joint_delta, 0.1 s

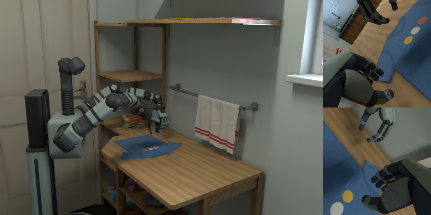R joints 131 4 66 88 47 -8 -29, 533 80 109, 4 2 -100, 85 52 4, 26, tips 13 22 104, 18 60 105, 3 61 105, -11 61 102. L joints 126 33 28 63 -5 -62 -78, 605 229 89, 3 -12 -99, -30 95 -12, 29, tips 13 -18 105, 18 -60 106, 3 -60 105, -11 -61 102. Torso joints 508. Base. Camera 343 -1708 726, 13 96 -25, 99 -13 1

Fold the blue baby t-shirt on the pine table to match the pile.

R509501508532554527576501t499497500i500499500m500499500r500500500 L502489502520514544519499t500499500i500501500m500501500r500500500 B500500500
